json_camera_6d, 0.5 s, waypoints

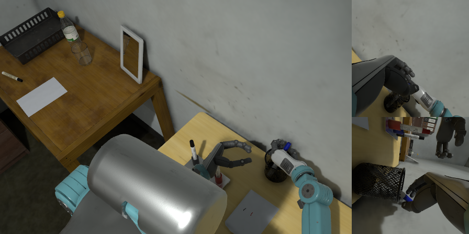R 368 106 1125, 40 -36 84, -86 -46 21, 24, tips 15 27 125, 21 66 125, 4 66 125. L 216 114 1028, 98 -2 -18, -10 79 -60, 23, tips 15 -27 124, 21 -66 125, 4 -66 125. Base. Camera 1836, -16 -61 -78
{"right": {"position": [0.368, 0.106, 1.125], "rotation": [-0.315, 0.807, 0.499, -0.861, -0.465, 0.208], "gripper": 0.024, "thumb": [0.015, 0.027, 0.125], "index": [0.021, 0.066, 0.125], "middle": [0.004, 0.066, 0.125]}, "left": {"position": [0.216, 0.114, 1.028], "rotation": [-0.158, -0.609, -0.778, -0.097, 0.793, -0.601], "gripper": 0.023, "thumb": [0.015, -0.027, 0.124], "index": [0.021, -0.066, 0.125], "middle": [0.004, -0.066, 0.125]}, "base": [0.000, 0.000, 0.000]}

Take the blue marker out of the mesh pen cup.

{"right": {"position": [0.369, 0.104, 1.128], "rotation": [-0.316, 0.808, 0.497, -0.860, -0.465, 0.209], "gripper": 0.019, "thumb": [0.015, 0.031, 0.125], "index": [0.021, 0.064, 0.125], "middle": [0.004, 0.063, 0.125]}, "left": {"position": [0.216, 0.114, 1.028], "rotation": [-0.158, -0.609, -0.778, -0.097, 0.793, -0.601], "gripper": 0.023, "thumb": [0.015, -0.027, 0.124], "index": [0.021, -0.066, 0.125], "middle": [0.004, -0.066, 0.125]}, "base": [0.000, 0.000, 0.000]}
